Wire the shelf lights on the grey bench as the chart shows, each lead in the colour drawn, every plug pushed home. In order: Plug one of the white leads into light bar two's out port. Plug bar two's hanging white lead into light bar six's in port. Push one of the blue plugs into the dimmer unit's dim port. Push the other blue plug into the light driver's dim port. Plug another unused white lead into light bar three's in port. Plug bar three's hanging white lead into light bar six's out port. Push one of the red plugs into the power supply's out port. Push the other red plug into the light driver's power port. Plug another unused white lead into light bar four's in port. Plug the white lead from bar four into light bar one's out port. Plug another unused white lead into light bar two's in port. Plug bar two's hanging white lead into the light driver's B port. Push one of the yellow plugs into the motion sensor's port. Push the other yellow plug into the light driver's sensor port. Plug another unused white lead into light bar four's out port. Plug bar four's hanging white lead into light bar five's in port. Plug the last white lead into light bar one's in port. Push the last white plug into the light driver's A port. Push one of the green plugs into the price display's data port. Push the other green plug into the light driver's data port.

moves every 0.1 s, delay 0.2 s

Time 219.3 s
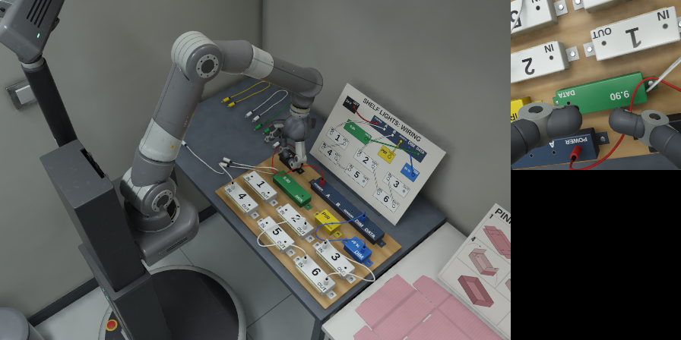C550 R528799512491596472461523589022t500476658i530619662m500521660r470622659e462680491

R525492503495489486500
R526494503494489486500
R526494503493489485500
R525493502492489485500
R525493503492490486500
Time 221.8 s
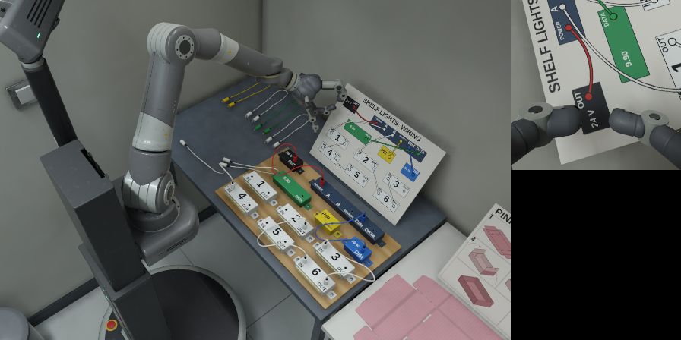C550 R567780563586551505449586497022t500476658i530619662m500521660r470622659e444686511

R486495543500482496500
R485496544500482495500
R484497544501482494500
R482497543500482494500
R474500539497483495500
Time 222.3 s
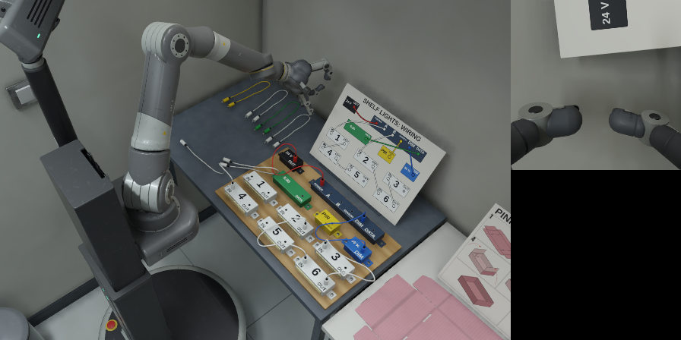C550 R558778588582546534458589480022t500476658i530619662m500521660r470622659e442687513

R464504534494483497500
R457508525491485501500
R456511515489487504500
R457512508489489506500
R459512503489491507500
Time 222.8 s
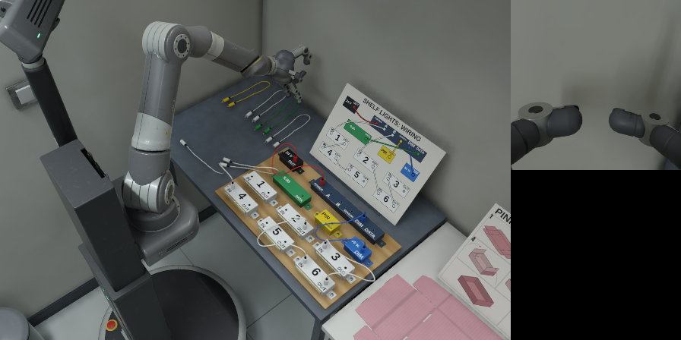C550 R540780607570549552470586459022t500476658i530619662m500521660r470622659e439685512

R464511498490493507500
R471508495492496506500
R477506494493498505500
R478505493494498505500e466509507
R474506487492499506500e471505500
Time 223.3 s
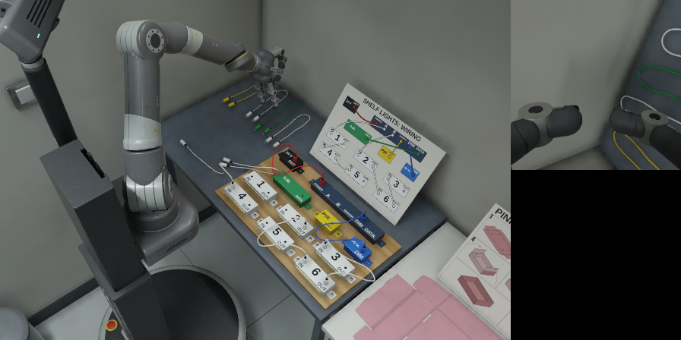C550 R520786607556566550468574440022t500476658i530619662m500521660r470622659e417688516

R468508477489500508500e465506498
R461509471488502510500
R460508467489504511500
R462507466490505512500
R462506468491506514500
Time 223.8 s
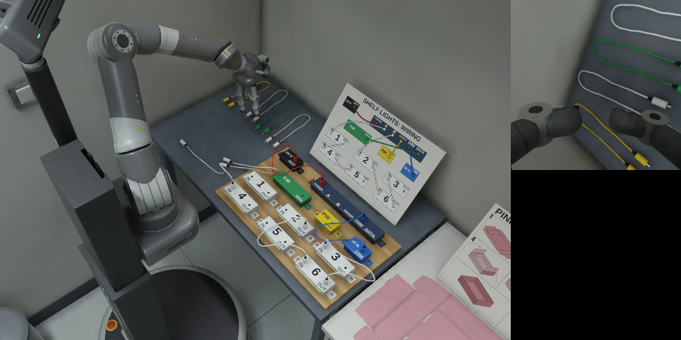C550 R501791596545581538458556429022t500476658i530619662m500521660r470622659e400689513

R459505471492506516500
R458504472494506517500
R459503473495507517500
R459502476496507518500
R459502478496507518500
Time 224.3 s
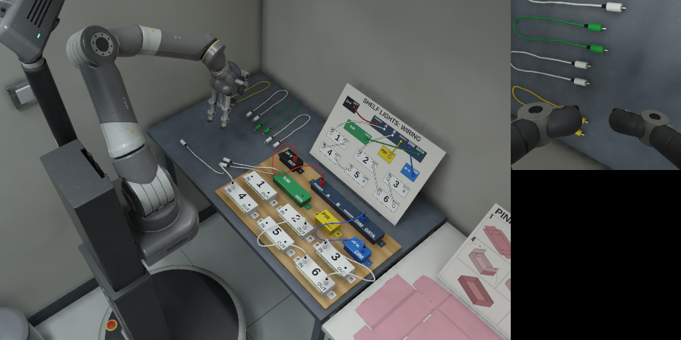C550 R478794578523595523438532429022t500476658i530619662m500521660r470622659e395683503

R460502478496507518500
R461502479496506517500
R463502480496506516500
R469501483497505514500
R477501488498504511500
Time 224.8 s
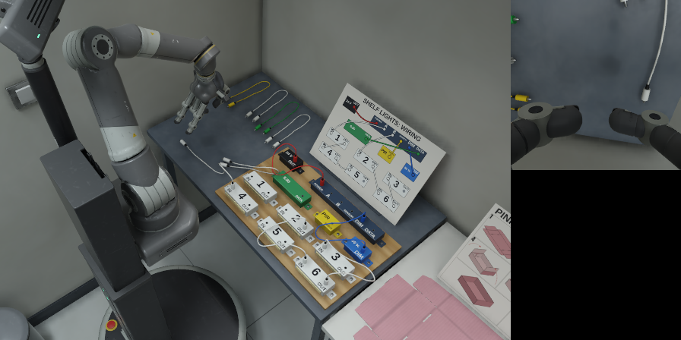C550 R455795566495599515423506437022t500476658i530619662m500521660r470622659e400676492

R485501492498502507500
hold
hold
hold
R497507501502500503500
